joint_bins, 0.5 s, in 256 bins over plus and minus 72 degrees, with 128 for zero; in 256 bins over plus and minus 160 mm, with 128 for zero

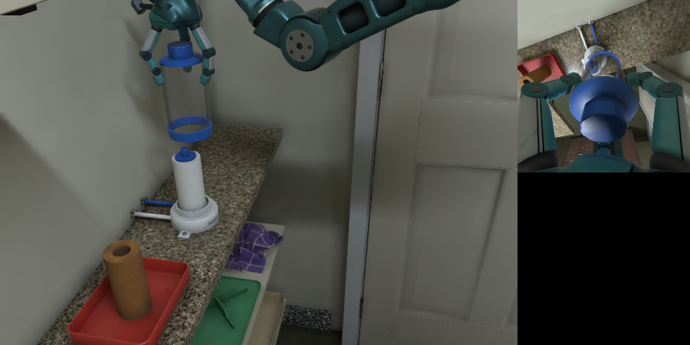R joints 6 52 81 37 -108 136, 623 5 319, 1 0 -100, -53 -85 0, 79, tips 0 -48 152, 41 24 152, -42 24 152. Torso joints 803. Base. Camera 60 717 608, 43 -75 -50, -88 -47 -5

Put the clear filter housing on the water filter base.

123 127 128 132 124 123 111 128 128 128 128 128 128 128 128 128 128 128 128 128
